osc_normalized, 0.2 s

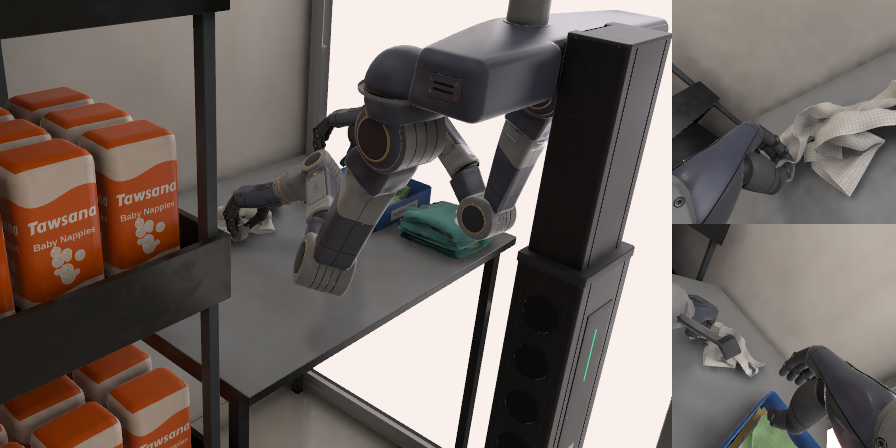R 558 -150 953, 28 12 -95, 87 40 31, 49, tips 15 15 124, 21 78 126, 4 79 126, -13 79 122, -27 82 110. L 584 88 830, 26 17 -95, -80 -52 -31, 0, tips 17 -45 121, 21 -57 125, 4 -56 124, -13 -52 122, -27 -55 109. Base. Camera -556 1014 1560, 61 -66 -44, -71 -70 6

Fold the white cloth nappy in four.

[0.112, 0.061, -0.031, -0.015, 0.031, -0.080, -0.02, 0.000, 0.000, 0.000, 0.000, 0.000, 0.000, 0.000, 0.000, 0.000, 0.000, 0.000, 0.000, 0.000, 0.000, 0.000, -0.008, 0.055, 0.064, 0.006, -0.009, -0.093, 1.00, 0.000, 0.000, 0.000, 0.000, 0.000, 0.000, 0.000, 0.000, 0.000, 0.000, 0.000, 0.000, 0.000, 0.000, 0.000, 0.000, 0.000, 0.000]
